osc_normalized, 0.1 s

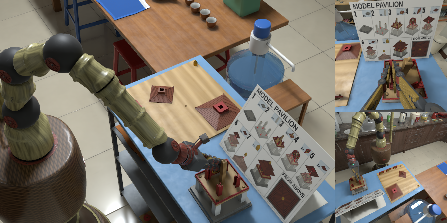R 589 -405 167, 72 4 -69, 6 -100 0, 5. Camera 22 -1242 1507, 28 62 -73, 91 -42 -1

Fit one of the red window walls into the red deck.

[-0.001, 0.001, -0.011, 0.000, 0.000, 0.000, 1.00]
